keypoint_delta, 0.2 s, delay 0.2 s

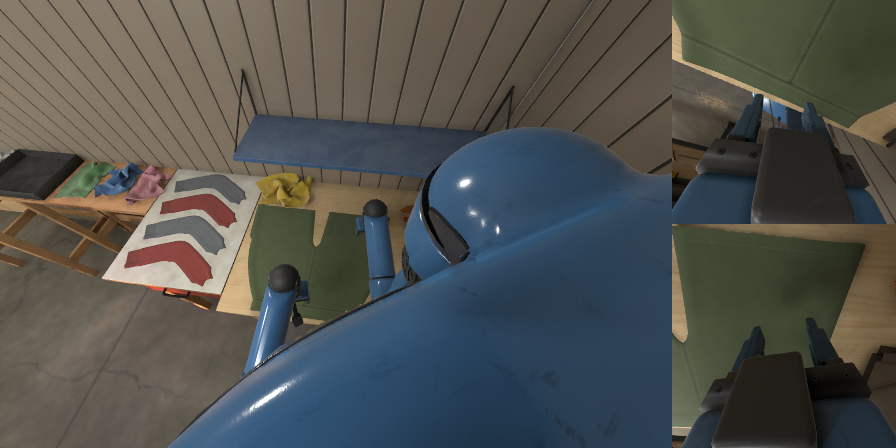R 125 804 470, 0 97 23, 99 -3 14, 61. L -130 772 183, 0 100 0, 99 0 14, 57. Base. Head -38 58. Camera 878, 0 85 53, 100 0 0

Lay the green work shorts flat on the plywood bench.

R534512520512494534502497505 L560520486497500489507500513 B500500500
